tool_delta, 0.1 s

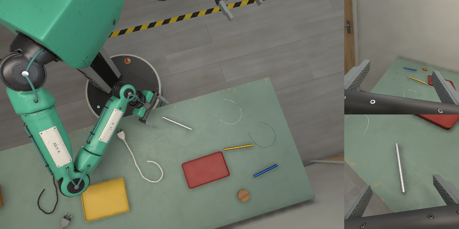R -56 935 176, 62 73 -28, -40 -1 -91, 110. L 251 668 500, 49 7 -87, -87 1 -49, 110. Camera 1824, 0 98 18, 100 0 0

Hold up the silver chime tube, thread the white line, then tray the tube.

R502496506500500500460 L494503508500498505460
